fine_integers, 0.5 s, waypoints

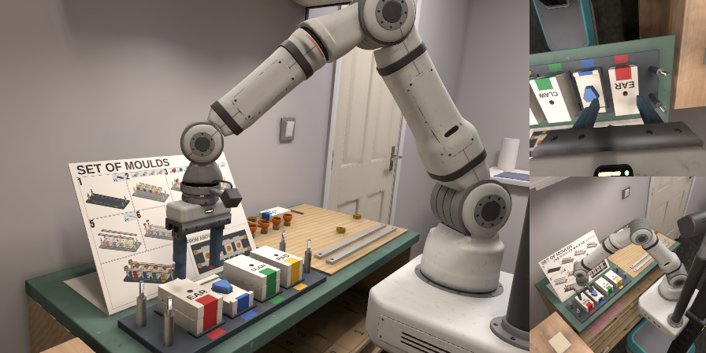R 392 411 991, 0 0 -100, 1 100 0, 67. Base. Camera -123 848 1286, 64 -75 -18, -75 -66 6
39237,41124,99071,-176,-31400,-4,6684,0,0,0

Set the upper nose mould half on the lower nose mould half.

42023,21125,101611,-6596,-30698,6,6684,-10,2,-1
